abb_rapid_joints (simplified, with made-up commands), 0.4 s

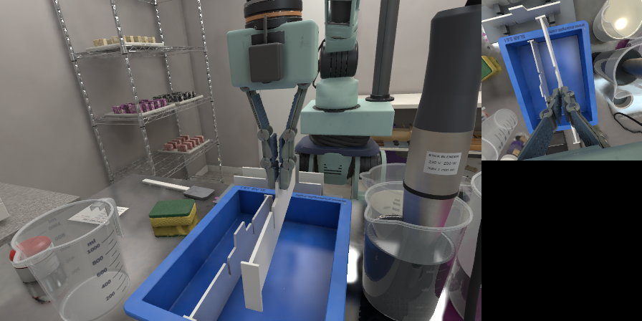R joints -7 41 -17 72 12 69 -14, 622 -29 183, -1 0 -100, -7 100 0, 3. Torso joints 431. Base. Camera 931 62 334, -84 -40 -37, -40 91 -9
MoveAbsJ [-7.3,40.7,-16.9,72.1,11.5,69.2,-14.1], v10, fine, tool0;
g_MoveTo 3.0;
Set_torso [431.3];
Set_base [0.0,0.0,0.0];

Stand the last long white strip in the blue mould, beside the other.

MoveAbsJ [-7.8,43.4,-17.6,67.3,12.5,71.2,-8.6], v50, fine, tool0;
g_MoveTo 0.0;
Set_base [-0.1,0.0,0.0];
